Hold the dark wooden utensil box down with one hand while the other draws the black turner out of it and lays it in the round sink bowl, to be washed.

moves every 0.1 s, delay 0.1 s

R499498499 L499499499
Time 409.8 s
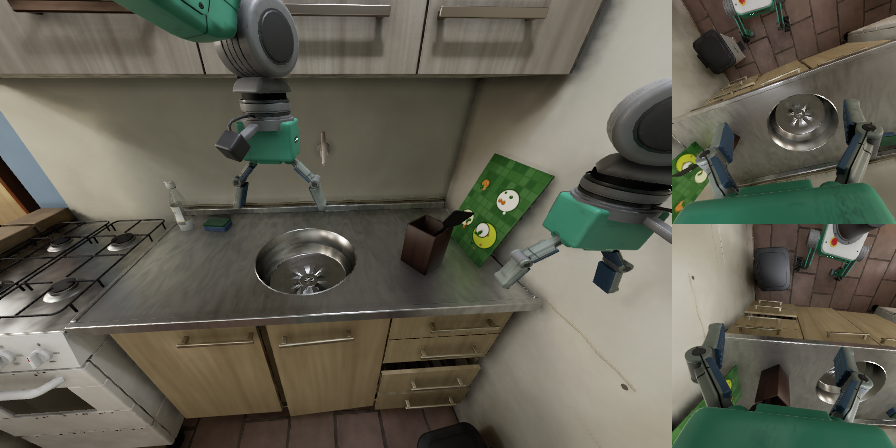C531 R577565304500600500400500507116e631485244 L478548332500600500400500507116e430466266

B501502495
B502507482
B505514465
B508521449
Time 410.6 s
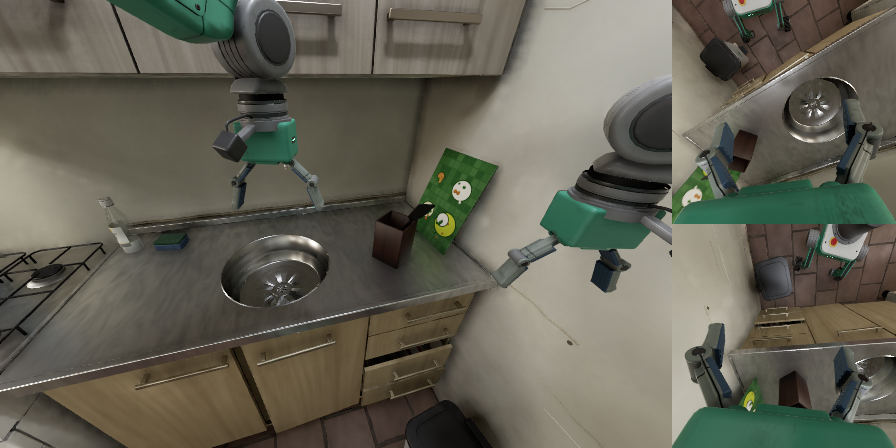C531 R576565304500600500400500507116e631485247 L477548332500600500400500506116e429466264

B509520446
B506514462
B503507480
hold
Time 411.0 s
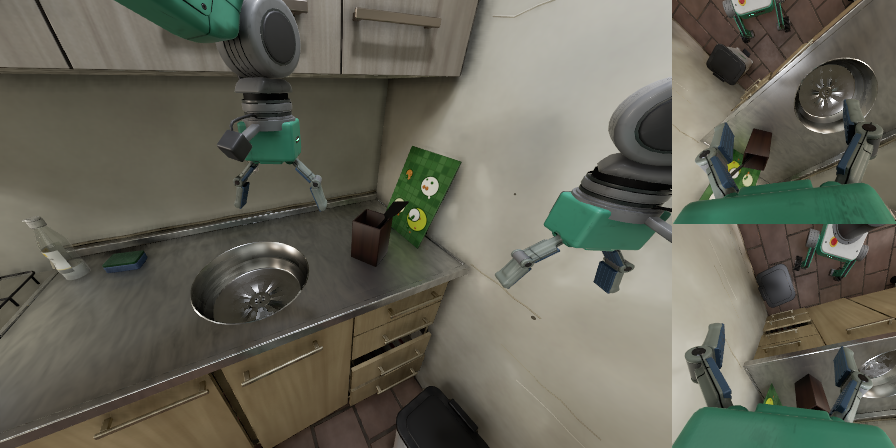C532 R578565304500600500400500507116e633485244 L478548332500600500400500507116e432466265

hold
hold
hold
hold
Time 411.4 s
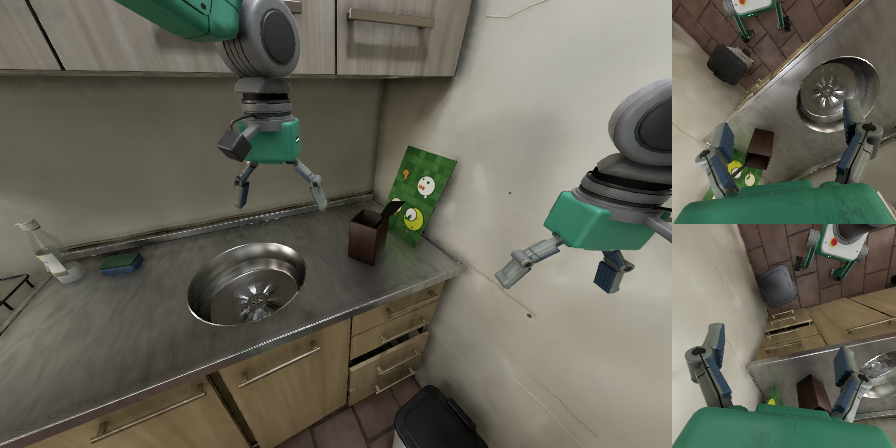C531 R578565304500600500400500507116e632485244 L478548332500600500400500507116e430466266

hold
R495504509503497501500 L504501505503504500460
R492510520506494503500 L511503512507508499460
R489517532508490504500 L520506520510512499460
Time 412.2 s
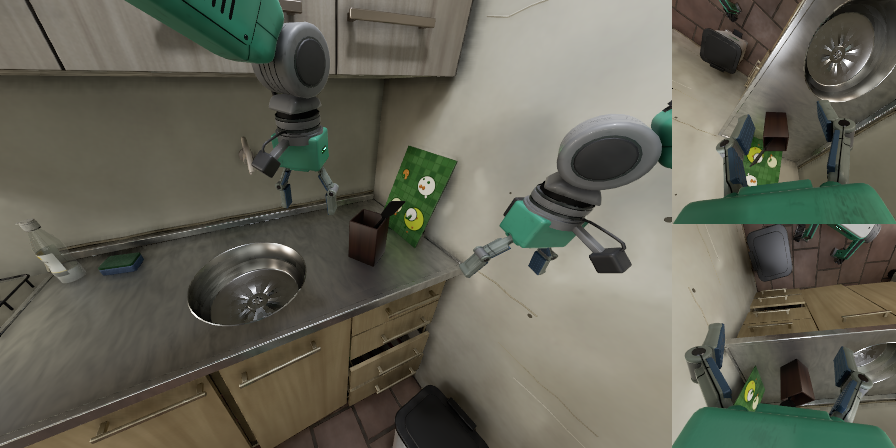C531 R572575323491599514401493487116e630490255 L489552343503598518405498530076e436469270

R486522542513488506500e499522527 L526508525514516498500
R486522542513487506500 L526508525514516498500
R485522541512487506500 L526510525513515499500
R486522541512487506500 L525510526514515499500
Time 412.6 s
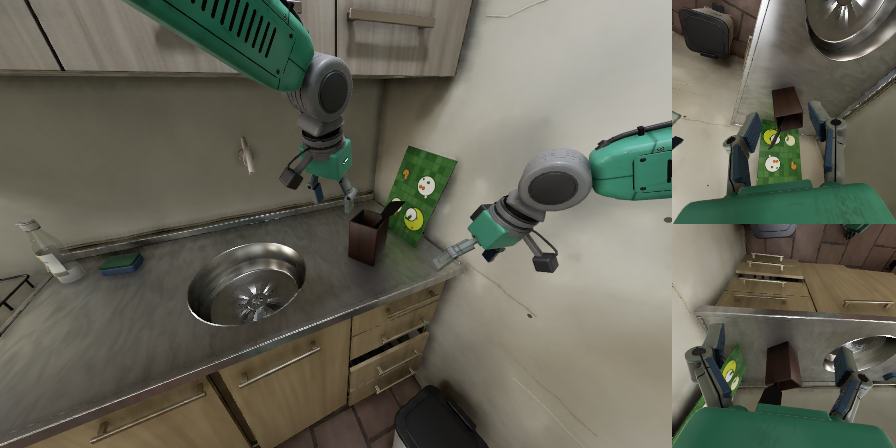C531 R567585340479594527406488468116e629498266 L501556354511593534413492549054e442473275

R485522542512487506500 L525510526514516498500
R485521542512487506500e498537526 L524510525514516498500
R485522541512488506500e498540525 L524510525514516498500
R485522541513488506500e498544524 L525511525514516499500
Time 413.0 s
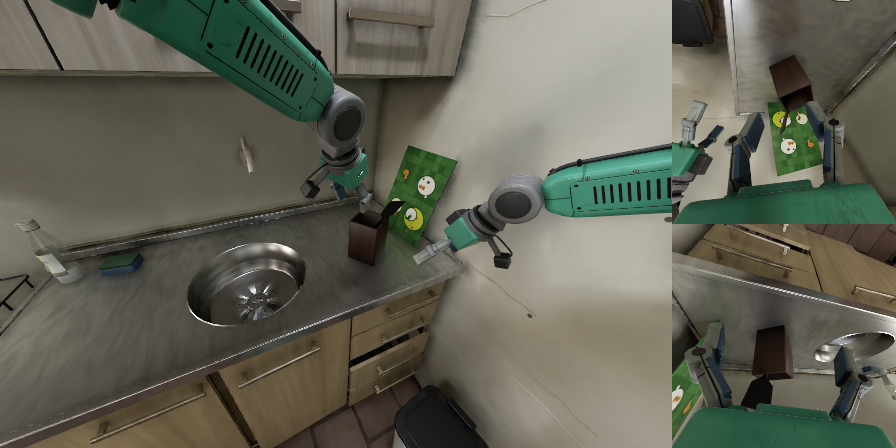C531 R561595358466587536415488449116e628510276 L511561365521585547426482565054e447478280

R485522541513487506500 L525512525513516499500
R485523541512487506500 L524514524513516499500
R484523540512488506500 L523514525514516498500
R483523540512488506500 L523514525514516498500
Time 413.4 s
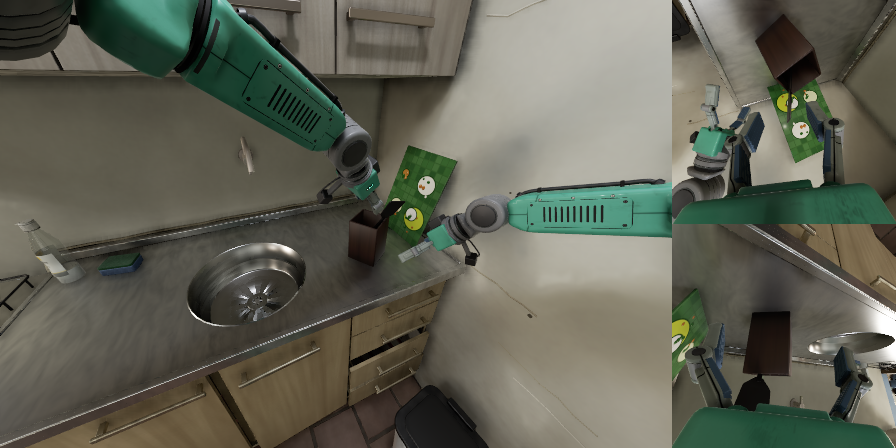C531 R555605375452577542426491433116e626528285 L522567375534576556442471576054e452486287

R483522538512488506500 L522515523513515498500
R483521534511489505500 L519515521512514499500
R484519528510490505500 L516514518511512499500
R486514520508492504500 L511510513509510499500
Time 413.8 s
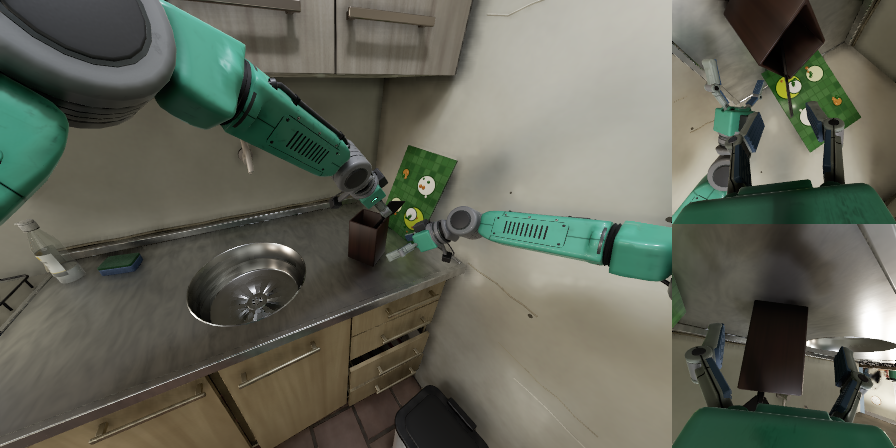C532 R548615390440567543439497421116e619551292 L531574385547565559457458580054e455497295

R489510512506495503500 L507507508507507499500
R493503505 L502502503
hold
R500497498501500500500
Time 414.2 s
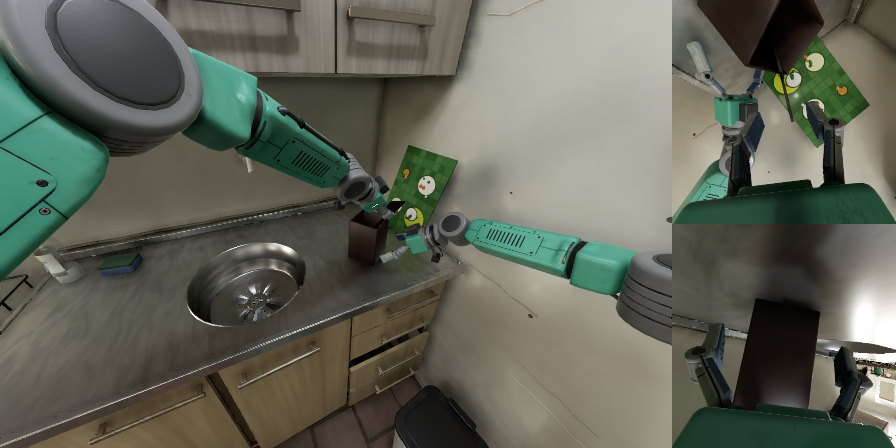C532 R545619394435562543445500417116e612562295 L534577388553560560464452580054e456503298

L499499498
R499498499
R497499500 L500500499
R489505504 L505504502500502500500
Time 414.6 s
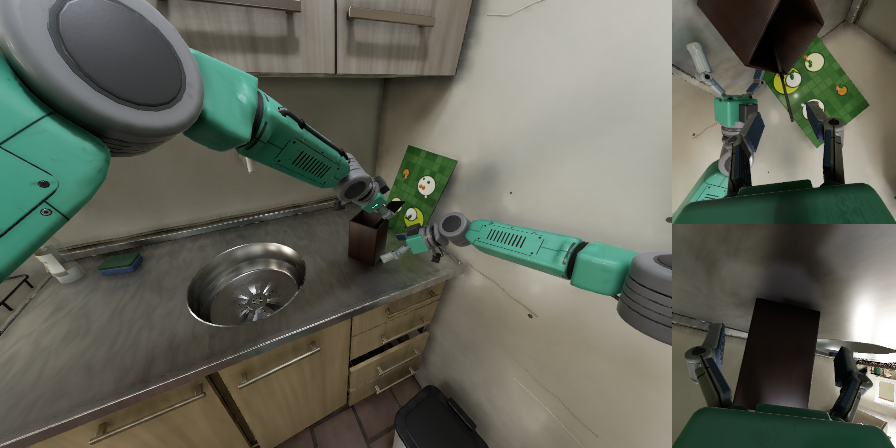C532 R545619395434562544445500417116e613562295 L534577388552560560463452580054e456503299

R482511508 L510508507499503500500
R479514510 L511512512
R483513509 L509512512499502499500
R488508506 L510510508
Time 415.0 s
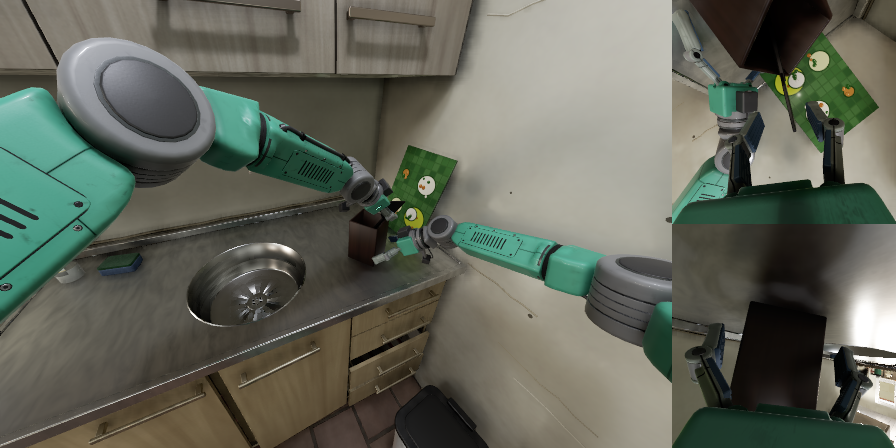C532 R539624398434562543445500417116e605566297 L539581392554561558466453582054e454512303

R492504503500500500468 L508507507
L506505504
L504504502
R500498498
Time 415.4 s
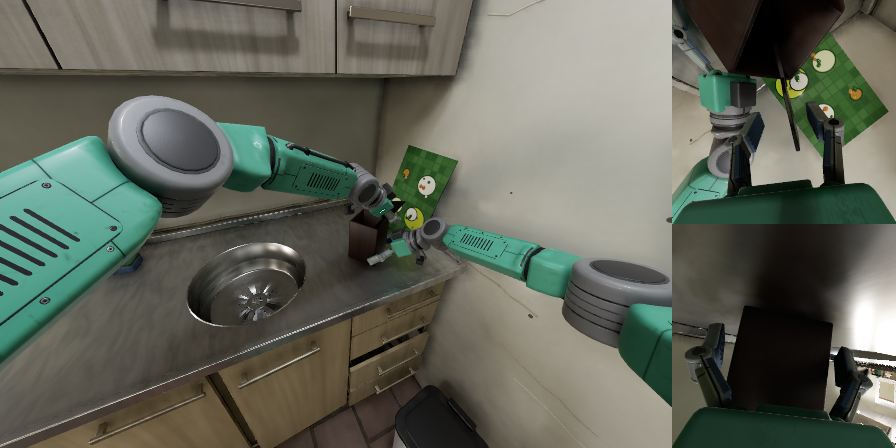C532 R537626400434562543445500416116e599569299 L542585396555561557467454582054e455522307

hold
hold
L498498498500500500460
L498498498500500500460
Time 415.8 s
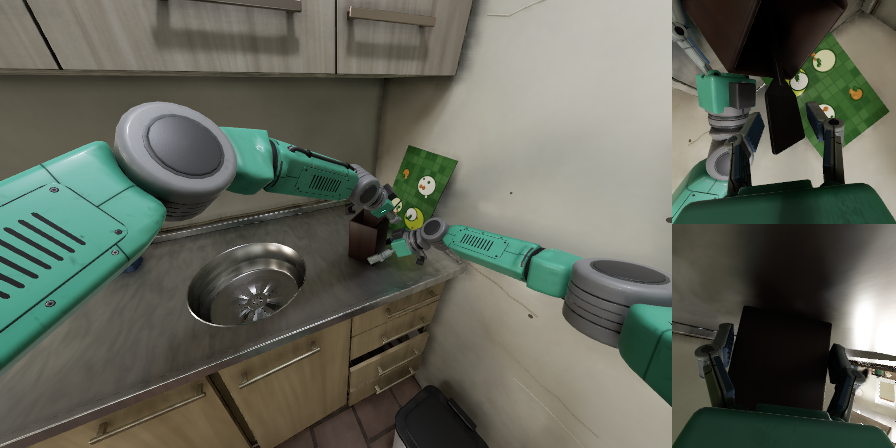C532 R537626400434562543445500416104e599569299 L543585396555561557467454582054e456523307

L499498498500500500460
L499498498
L499498498500500500460
L498498498500500500471
hold
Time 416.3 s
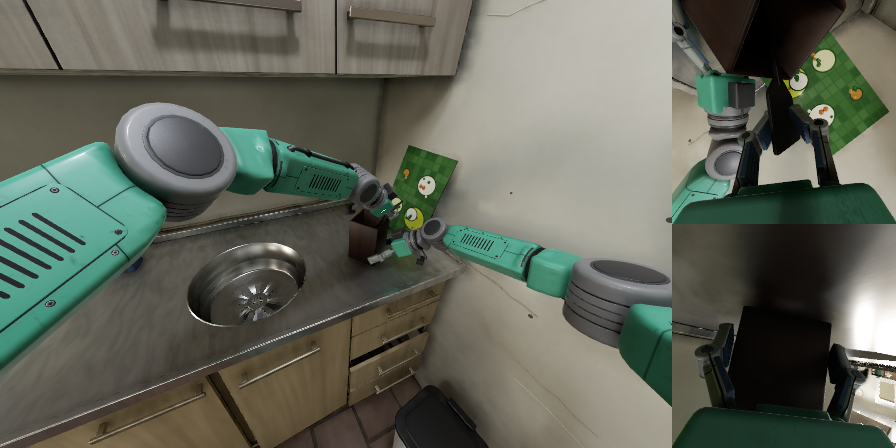C532 R537626400434562543445500416104e599569299 L543585396555561557467454582010e456523308

R498498499
hold
R498499499 L500496497
R498500499 L500491496
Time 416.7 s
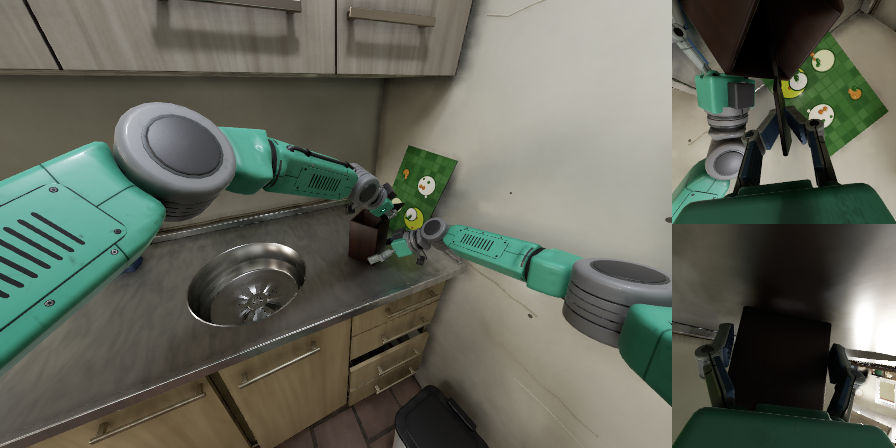C532 R537626400434562543445500416103e599569299 L542585396555561557467454582004e456523308

L501481495
L501472494
L501461494
L502455493
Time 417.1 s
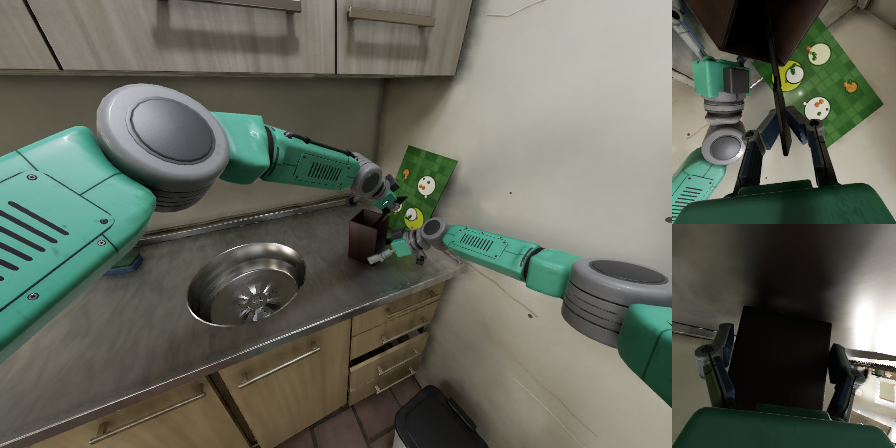C532 R537626400434562543445500416103e599569299 L543577395555561557467454582004e455520307

L502452493e496488496
L502452493
L501452493
L502453493
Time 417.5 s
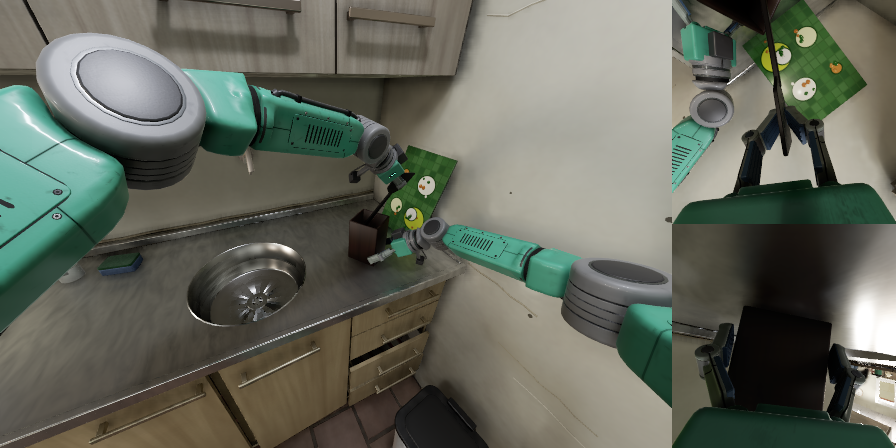C532 R537626400434562543445500416103e599569299 L545558393555562557467454582004e453511304

L501460494
L501469495
L500481497
hold
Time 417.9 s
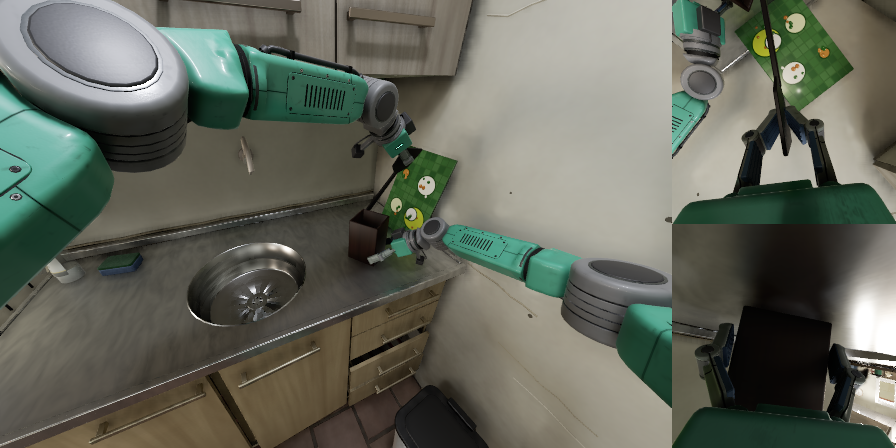C532 R537626400434562543445500416103e599569299 L546543391555562557467454582004e454506301

hold
hold
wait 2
L497498498
L497497497
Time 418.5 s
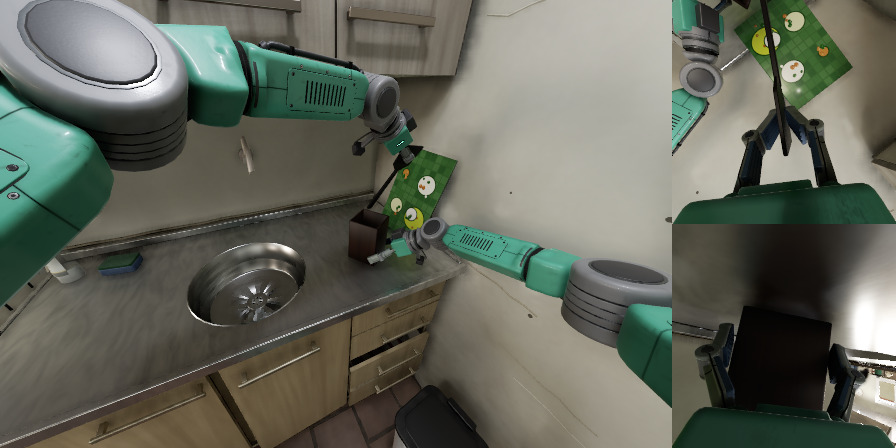C532 R537626400434561543445500416103e599569299 L546543391555562557467454582004e454505301

hold
hold
hold
L483500496499499503500
L466500495497498506500
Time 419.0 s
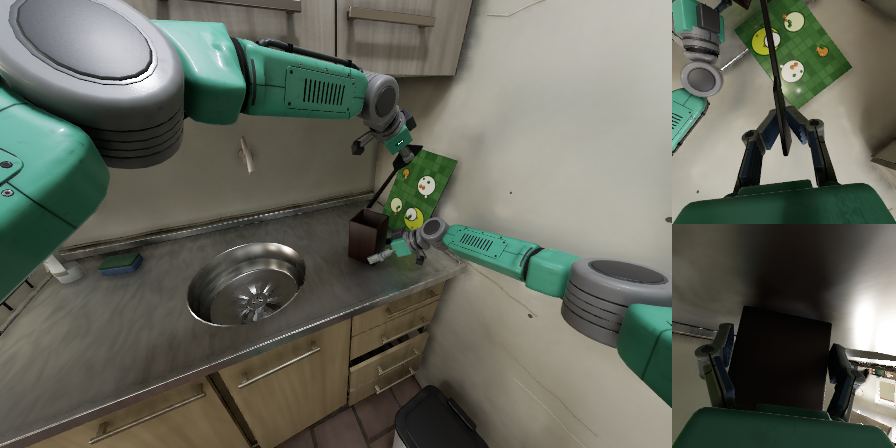C532 R537626400434562543445500416103e599569299 L545542390555562557467454582004e453505301

L451500494496497508500
L445504493494496509500e470487499
L444507492494496510500e470489499
L444509492494496510500e472491498
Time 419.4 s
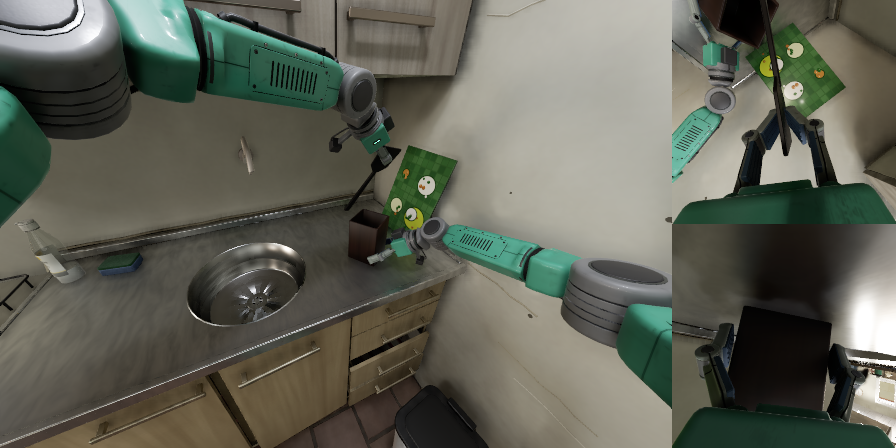C532 R536626400434561543445500416103e599569299 L529544389546569555468455583004e442497299

L445512492494496510500e475493498
L445516493493495510500
L446519494493495511500
L448522494494496511500
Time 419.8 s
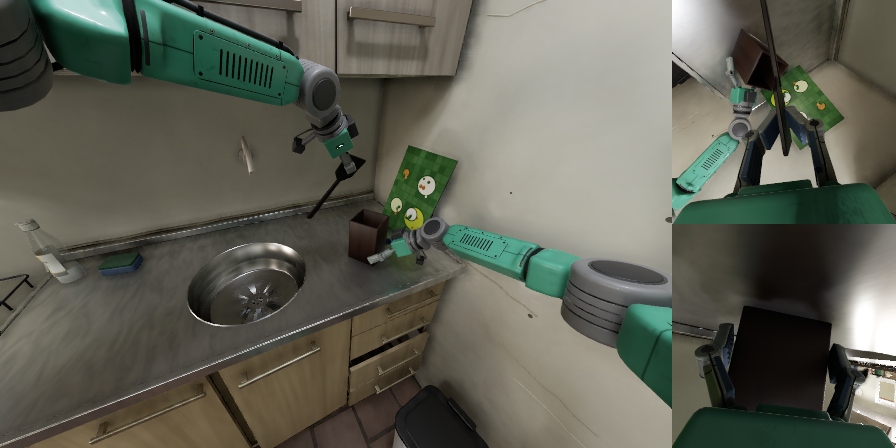C532 R537626400434562543445500416103e599569299 L507549386533579551469458585004e431492297

L450526493494496510500
L452529493494496510500
L455532494494496510500e489508506
L457535495494496510500e492511508
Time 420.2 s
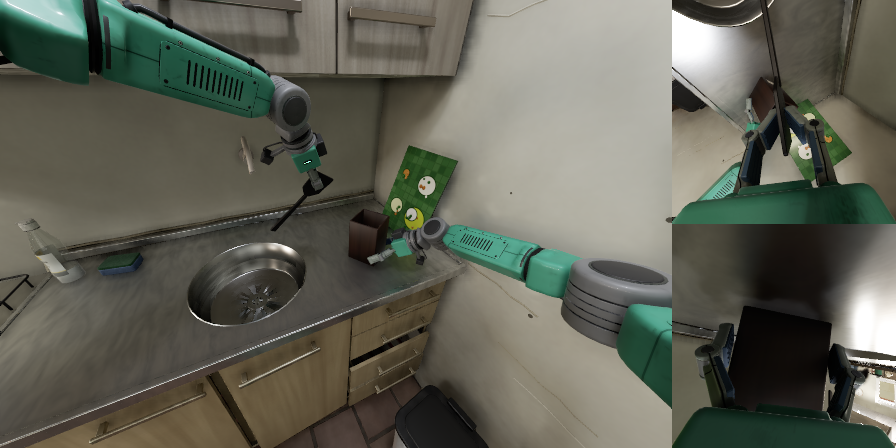C532 R537626400434562543445500416103e599569299 L486560384518587546470461587004e423490295

L460540495494495510500e497513510
L464542495494495511500e502514510
L468545495494496511500
L472546495494496510500
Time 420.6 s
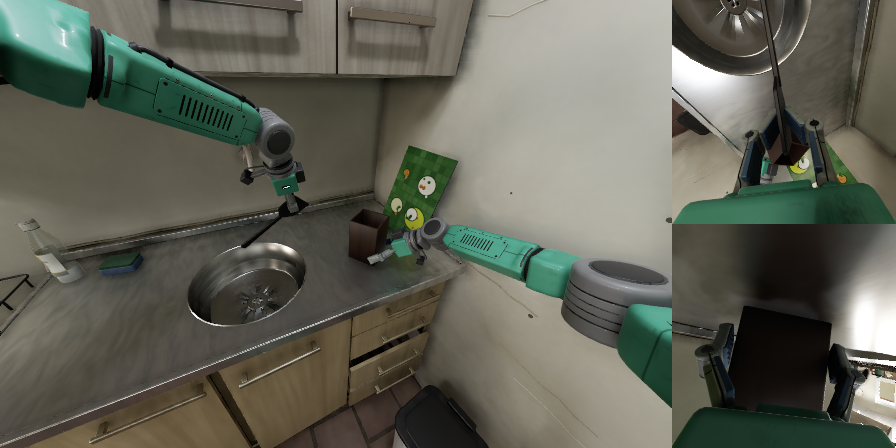C532 R537626400434562543445500416103e599569299 L470576382503592539470464588004e421494298

L475549496494496510500
L478549496495496509500
L482551497496497508500
L485551497497497507500e512534518
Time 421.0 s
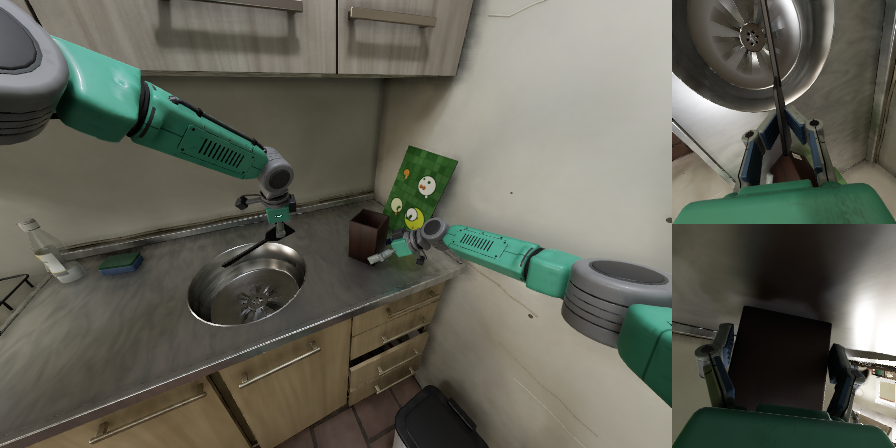C532 R537626400434562543445500417103e599569299 L460596381488594531470467589004e425501303

L488553497497498506500
L490552498498498504500
L493551498499499502500
L495548498
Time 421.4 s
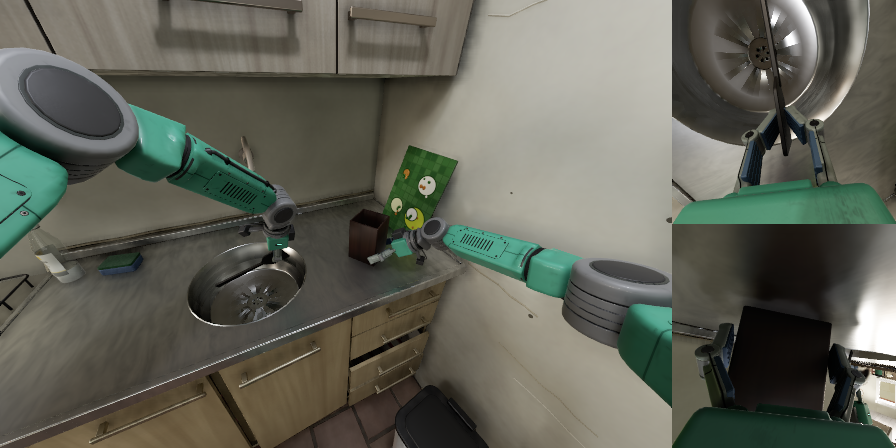C532 R537626400434562543445500417103e600569299 L455618380479594526469469590004e430514309

L497542498
L498535500
L502531504
L504531509
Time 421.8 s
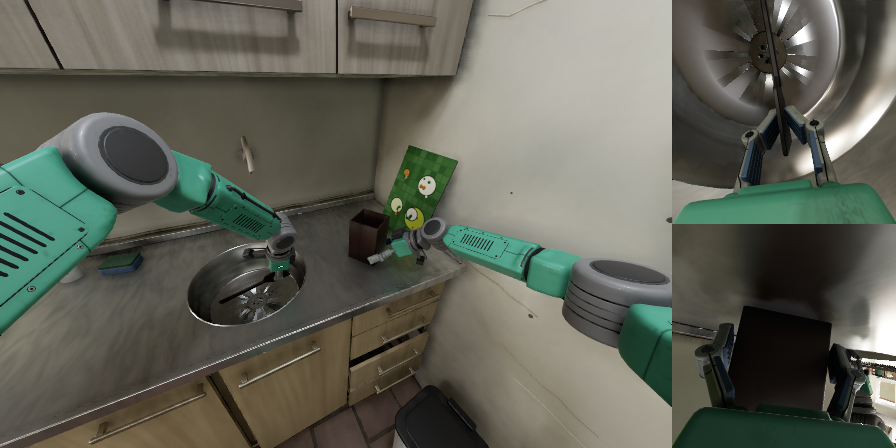C532 R537626400434562543445500417103e600569299 L453637380478594525469469590004e434526313

L503531512e503545506
L501531511
L497526509
L496518505
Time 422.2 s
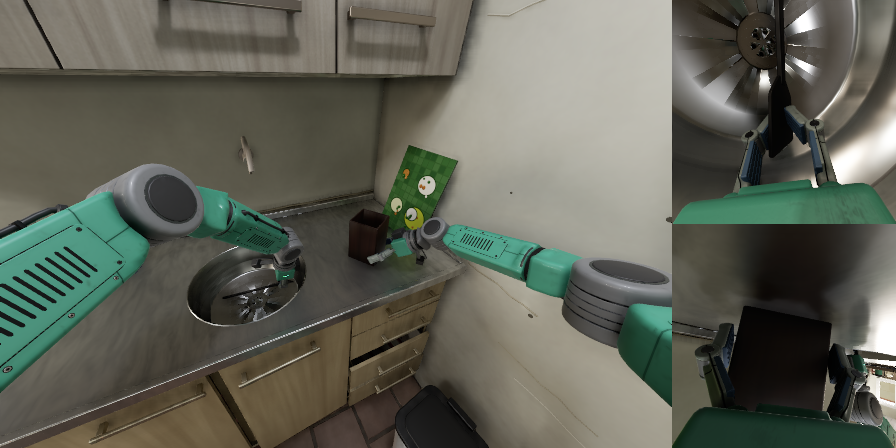C532 R537626400434562543445500417103e599569299 L454649385476594525469468590005e436542315

L496509501
L495504499
hold
hold
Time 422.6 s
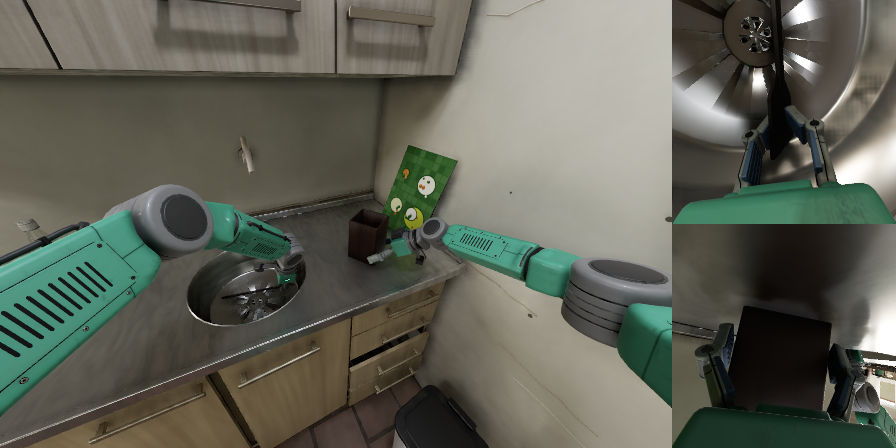C532 R536626400434562543445500417103e599569299 L454654387476594526471468590004e437547315

R500500498500500499512 L495501498500499497534
hold
hold
R499500498501500500500
hold
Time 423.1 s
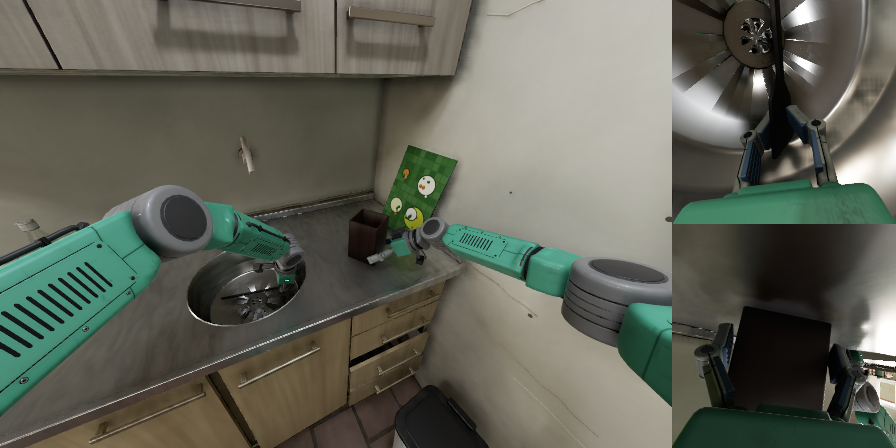C532 R537627400435562543445500417110e599568299 L453655387476594526470468590019e437547315

hold
R501496498
R504494496 L501491498
R508490493 L501483497
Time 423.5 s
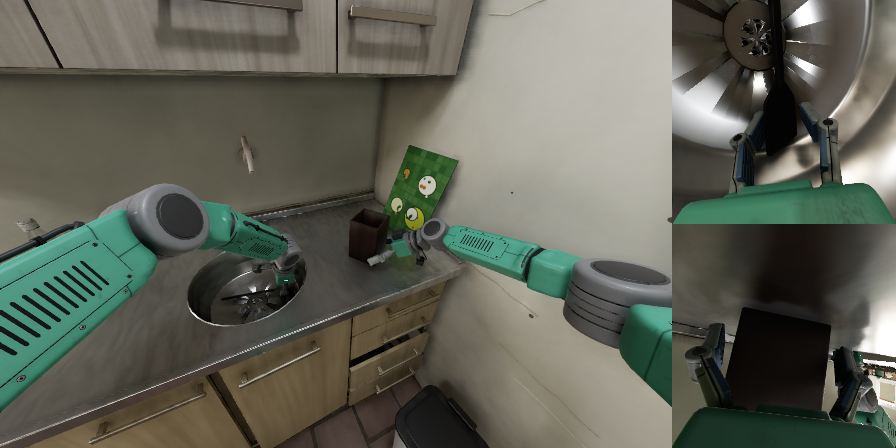C532 R537627400434562544445500417116e600569299 L453655386478594526469468590040e436547315

R513485489 L501472496
R518480486e524491491 L501464494
R524474482e531487488 L500455495
R528468480e534483486 L499451494499500500540
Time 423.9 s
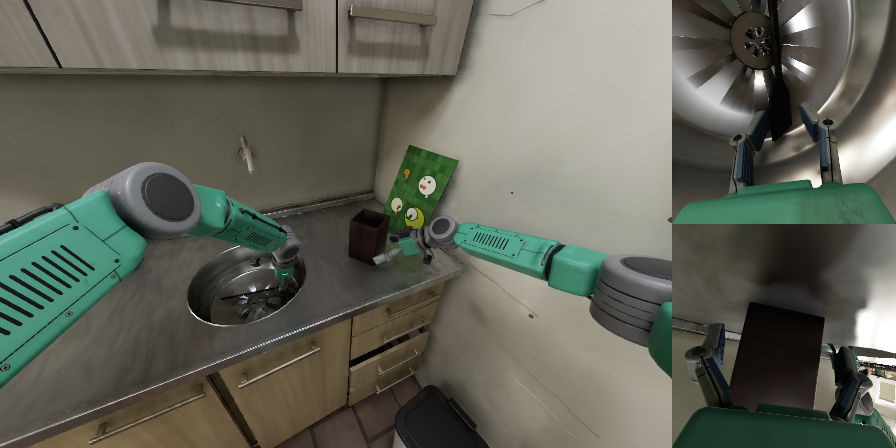C532 R542622397434562544445501417116e609565296 L454645385478594526469468590040e435537314

R529465479e532480486 L497450492499500500540
R526464481e528482485 L496452488500500500540
R522467484 L494454483500500500540
R517473486 L493458477500500500540
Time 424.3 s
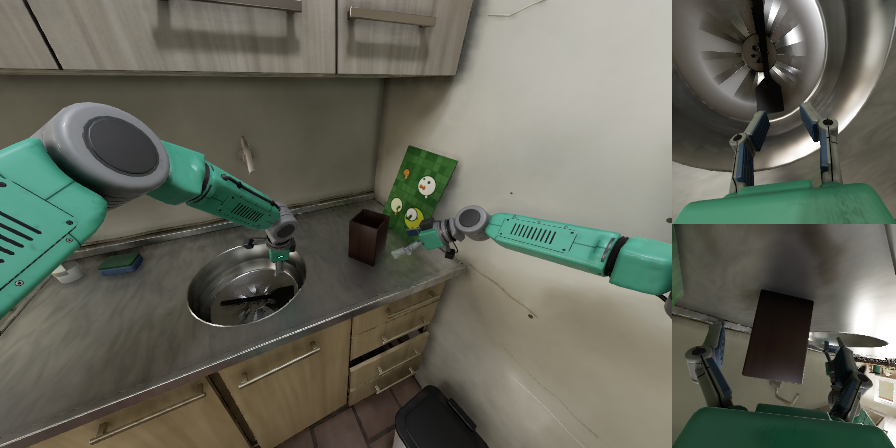C532 R553609389435561544445501417116e623556289 L453626383478594526469468590040e431521311

R512479490 L492467475500500500537
R508485492 L493479476e490479490
L495490484499499500500e493492496
R500497498
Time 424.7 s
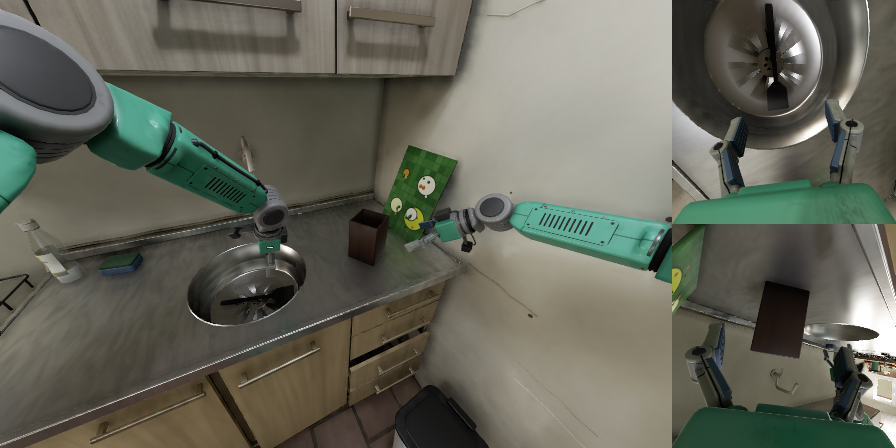C531 R559600385434561544445500417116e630551285 L451612374478594526469468590090e427505305

hold
hold
hold
hold
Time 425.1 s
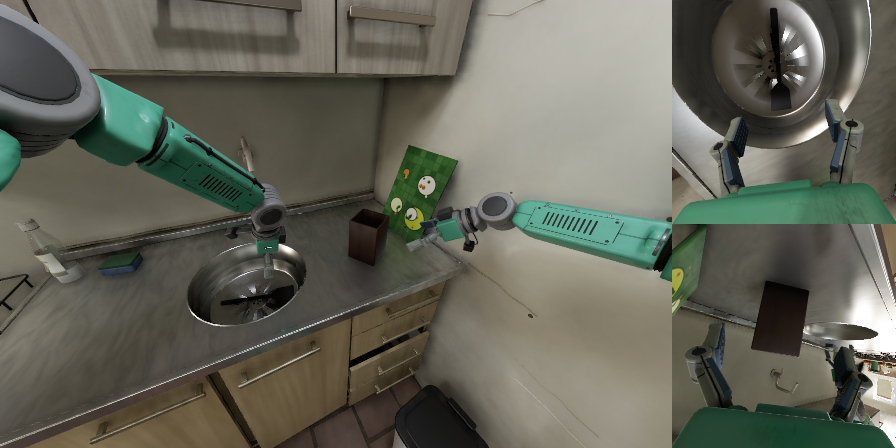C532 R560600385434561544445500417116e630551285 L450612372478594525469469590090e426504305

R499498499
hold
L500499500
hold
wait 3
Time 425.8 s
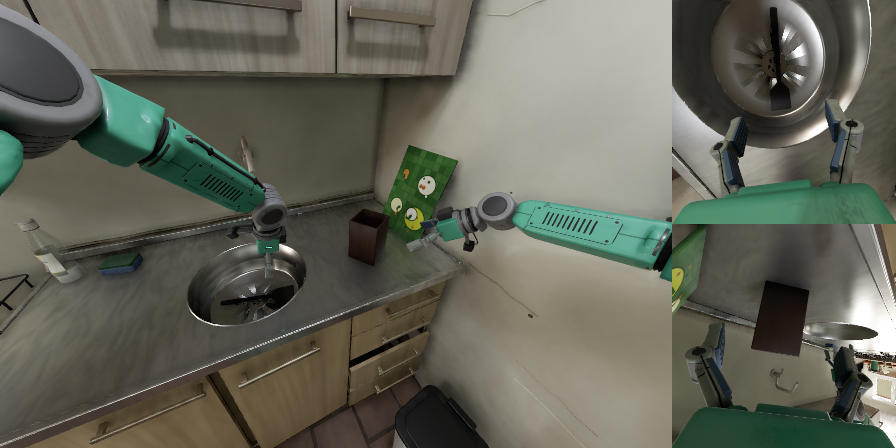C532 R560600385434561544445500417116e630551285 L451612373478594525469469590090e426504305

hold
hold
hold
hold
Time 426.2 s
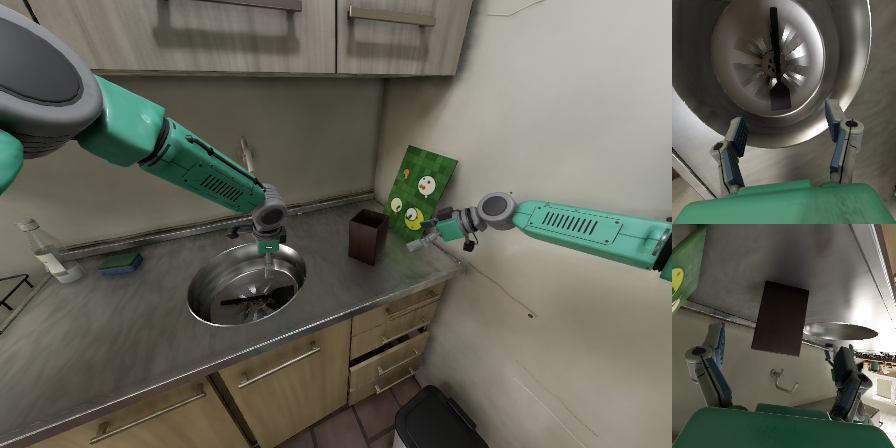C532 R560600385434561544445500417116e630551285 L451612372478594525469469590090e427504305

hold
hold
hold
hold
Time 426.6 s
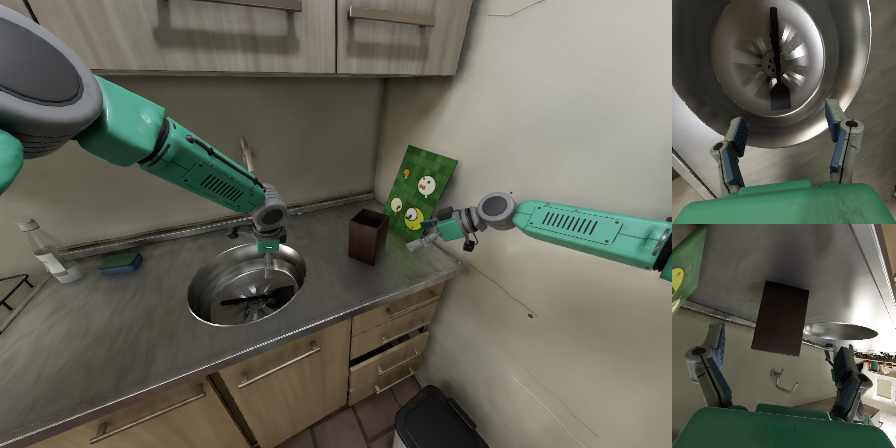C532 R560600385434561544445500417116e630551285 L451612372478594525469469590090e427504305

done
